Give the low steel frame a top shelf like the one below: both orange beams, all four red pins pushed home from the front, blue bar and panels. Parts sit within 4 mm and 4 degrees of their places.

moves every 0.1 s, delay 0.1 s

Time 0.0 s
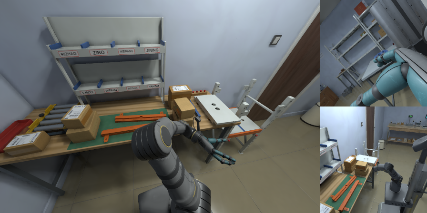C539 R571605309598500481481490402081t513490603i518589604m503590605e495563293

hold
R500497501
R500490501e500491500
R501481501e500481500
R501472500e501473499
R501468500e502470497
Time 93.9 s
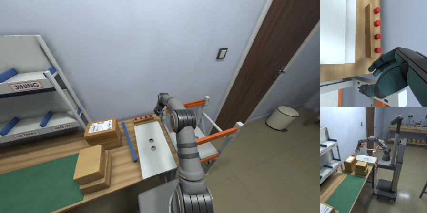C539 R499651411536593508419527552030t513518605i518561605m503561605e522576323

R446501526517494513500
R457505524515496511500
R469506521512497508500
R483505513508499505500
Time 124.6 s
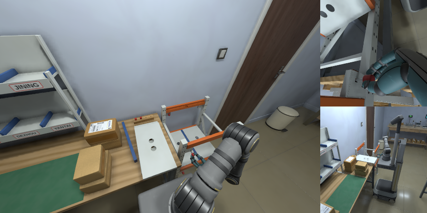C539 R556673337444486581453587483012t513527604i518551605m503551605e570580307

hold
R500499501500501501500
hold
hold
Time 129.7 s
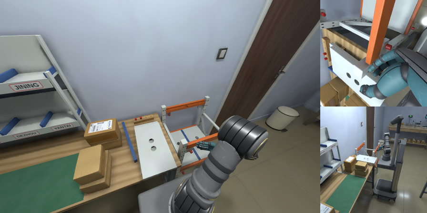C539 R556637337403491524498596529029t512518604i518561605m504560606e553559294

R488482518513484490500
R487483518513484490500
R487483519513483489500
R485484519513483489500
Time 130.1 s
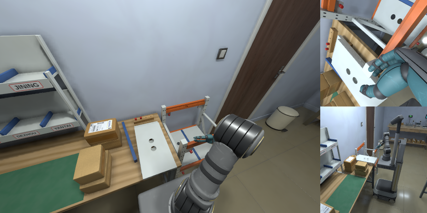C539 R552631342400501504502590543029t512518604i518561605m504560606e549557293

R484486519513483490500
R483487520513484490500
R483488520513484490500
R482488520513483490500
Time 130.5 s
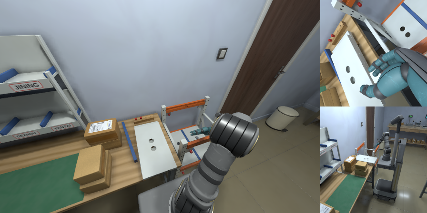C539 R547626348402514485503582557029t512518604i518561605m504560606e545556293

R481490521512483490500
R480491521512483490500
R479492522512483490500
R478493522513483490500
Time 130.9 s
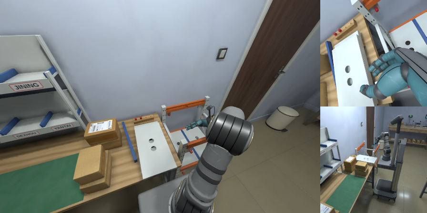C539 R541623354410530469500572569029t512518604i518561605m504560606e543556294

R477494522513483490500
R475496523513483490500
R474497523513484490500
R473498524513484490500
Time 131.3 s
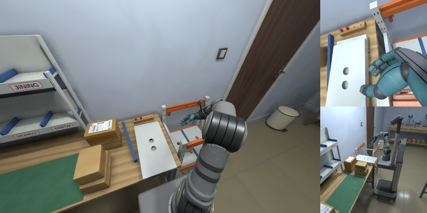C539 R534622361422546457493562578029t512518604i518561605m504560606e540556296

R473499524513484490500
R471500525513483490500
R470502525513483490500
R468503525514484491500
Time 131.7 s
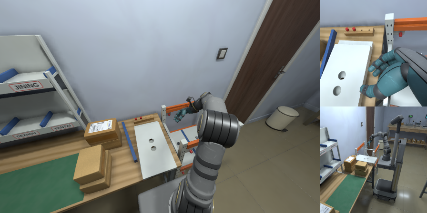C539 R526622369438561451483551585029t512518604i518561605m504560606e538557299

R468504525514484491500
R466505526514484491500
R465506526514484490500
R463508526515484491500
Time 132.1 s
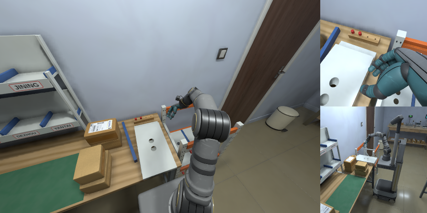C539 R515623378455575451471539587029t512518604i518561605m504560606e535559303

R462509526515484491500
R461510526515484491500
R460511525515485491500
R459513524516485492500
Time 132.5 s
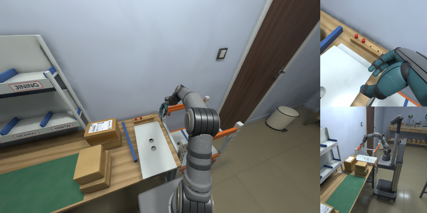C539 R503627387473587458458529586029t512518604i518561605m504560606e531562309

R458514524516485492500
R458516523516485492500
R457517523516485492500
R457519522517485492500
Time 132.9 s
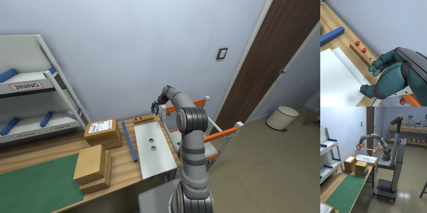C539 R490632396489595471445518582029t512518604i518561605m504560606e526566314

R457520521517485492500
R458521519517485492500
R459522518517485493500
R460522518518486493500
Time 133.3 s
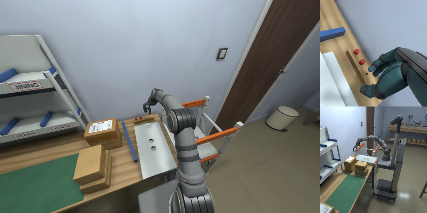C539 R475639404502599489433509573029t512518604i518561605m504560606e519572319

R463522517518486493500
R467522516518486492500
R474520515517487492500
R480518514516488492500
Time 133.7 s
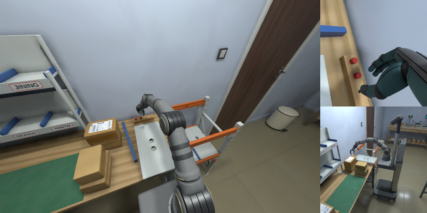C539 R463646411511599511421502562029t512518604i518561605m504560606e512578323

R487513512514490493500
R492509509511492494500
R496504505507495496500
hold
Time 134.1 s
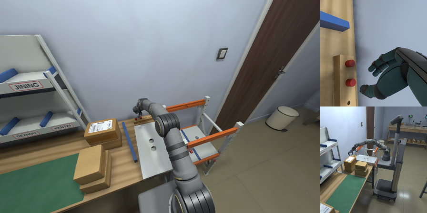C539 R457652415517594529414500551029t512518604i518561605m504560606e507583324

R501500501
hold
hold
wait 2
R502512502
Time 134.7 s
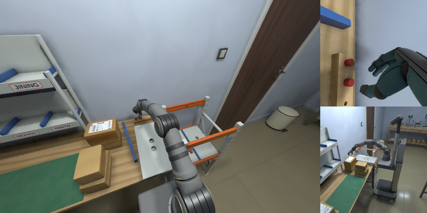C539 R457652416519593532413500550029t512518604i518561605m504560606e507583324

R504524503
R505532504
R505531505
R503527504
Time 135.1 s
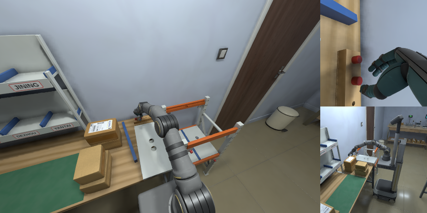C539 R458660417519593532413500550029t512518604i518561605m504560606e507586326

R502522504
R502514502
hold
hold
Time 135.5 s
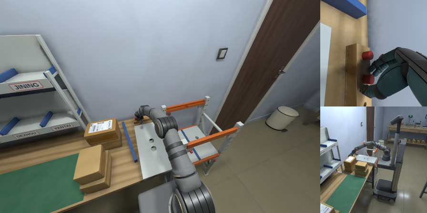C539 R459667418519593532413500550029t512518604i518561605m504560606e507591328

Rt500503500i500497500m500497500
Rt500505500i500495500m500494500
Ri500495500
Rt500504500i500494500m500494500
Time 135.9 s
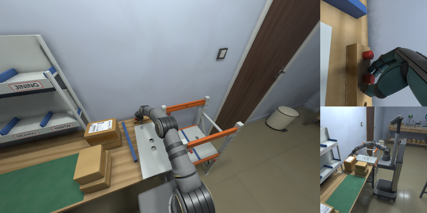C539 R459667418518593532413500550023t512521604i518558606m504556606e507591329

Rt500504500i500494500m500494500
Ri500494500m500494500
Rt500504500i500493499m500494499
Rt500499500i500493499m500499499
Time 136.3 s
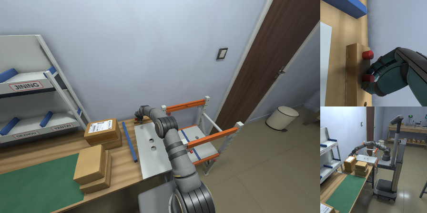C539 R459667418518593532413500550014t513525605i518552606m504551606e507591329

Rt500501499i500498499m500498499
Rt501506498i500497499m500497499
Rt501511497i500495498m500496499
Rt501513497i500493498m500496498
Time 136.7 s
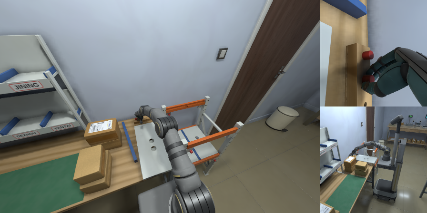C539 R459667418519593532413500550013t513525604i518551605m504549606e507591329

Rt501511497
Rm500495498
hold
hold
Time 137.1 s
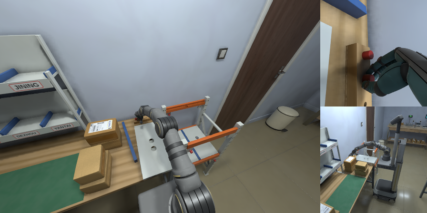C539 R459667418519593532413500550011t513526604i518550605m503549606e507591329

R500489500
R501477500
R504464501499502502500t500509498i499494498m500496498
R511460500497504503500t500507498i499496498
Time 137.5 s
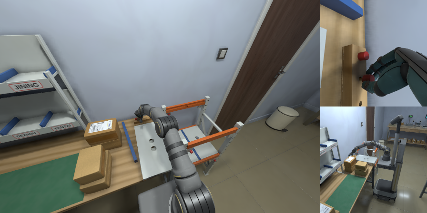C539 R459663418519593532413500550011t513526604i518550605m503549606e507590328

R526458502494509506500
R540459503491513509500m501497499
R553462504489516511500
R560466503489517512500
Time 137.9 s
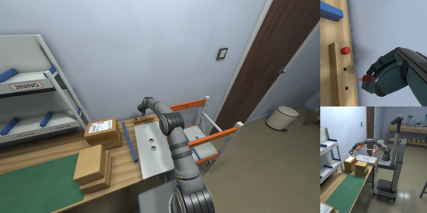C539 R468649419514596524419498559012t513525604i518550605m503549606e512582326

R565470502489518512500
R566472500490518512500
R567475498490519512500
R567477497491519513500
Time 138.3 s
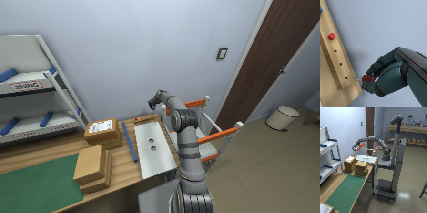C539 R489639419504599510434495575012t513525604i518550605m504549606e523575323

R567479494492518513500
R567480493492518514500
R566481491493518514500
R565483490493519514500
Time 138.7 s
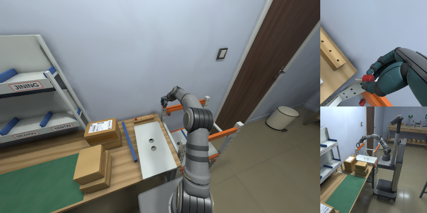C539 R511631416489599501453494588012t513525604i518550605m504549606e534570318

R564484488494519514500
R564486486495518514500
R564487485496518514500
R563488484496518514500
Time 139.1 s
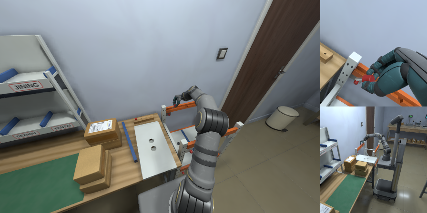C539 R532626412472596499474494596012t513525604i518550605m504549606e543567313

R562489482496519514500
R561491481497519514500
R561492479498519514500
R560493478498519514500
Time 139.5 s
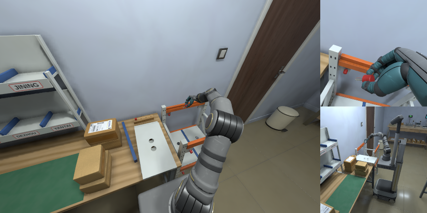C539 R553622406456590503497495600012t513525604i518550605m504549606e549565307

R560495477498519514500
R559497475498519514500
R558500474499519514500
R557501473499519515500
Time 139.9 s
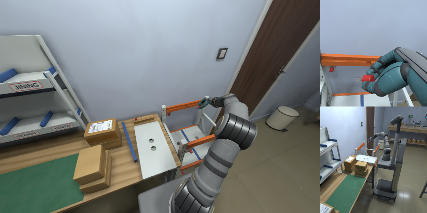C539 R573620398444582513520498598012t513525604i518550605m504549606e555565302

R556503472499520515500
R555505471499519514500
R554507469499519514500
R553509468499519514500
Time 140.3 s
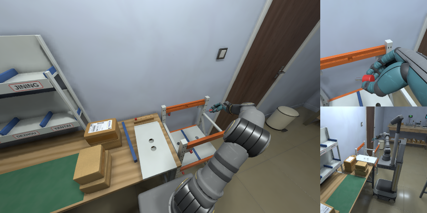C539 R592621388435571527542505591012t513525604i518550605m504549606e561565297

R552512468498520514500
R550515467498519514500
R548519466498519514500
R546521465498519515500
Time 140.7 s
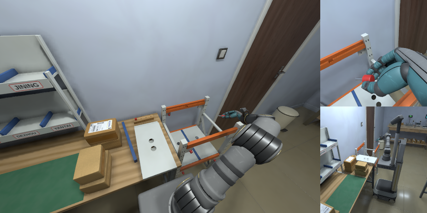C539 R609625377431560541560515579012t513525604i518550605m504549606e566568294

R544524465498519515500
R542526466498518515500
R539530467497518515500
R535534468497518515500
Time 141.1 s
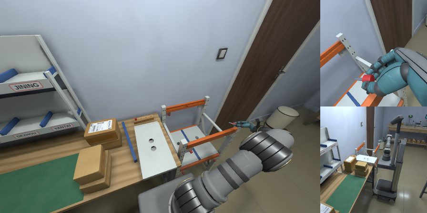C539 R625633366432549555572528564012t513525604i518550605m504549606e573572290

R532538469496518516500
R529541471496517516500
R526544474495516517500
R521547478495516517500
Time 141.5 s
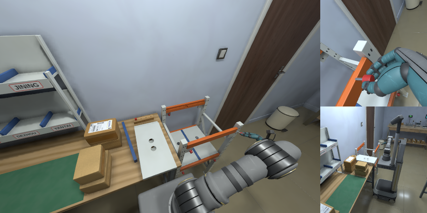C539 R636646355436539567576545547012t513525604i518550605m504549606e579579288

R516549484495516517500
R511551492495516517500t499508498i500496499m500496498
R504550507496515517500
R498545520497513517500
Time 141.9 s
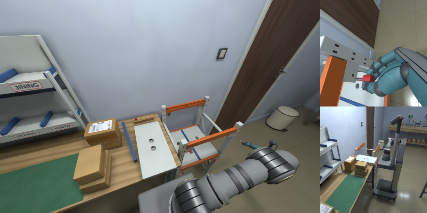C539 R642662350442530576572563530012t513525604i518550605m504549606e585589288

R493532530498510514500
R491519531499508510500
R493508523
hold
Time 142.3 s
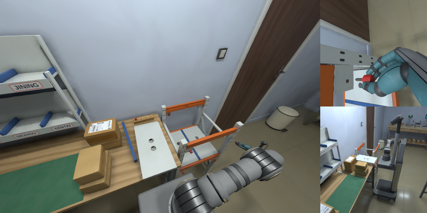C539 R640673360448523582564574520012t512525604i518550605m504549606e587598292

hold
hold
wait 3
R498499501
hold
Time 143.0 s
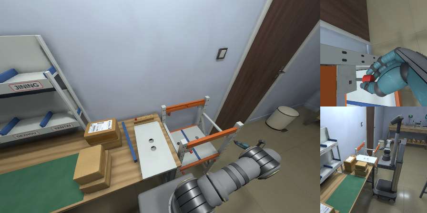C539 R640673361448522583564575520012t512525604i518550605m504549606e586598294

hold
hold
hold
R499498502499498500500
R498498504499496499500
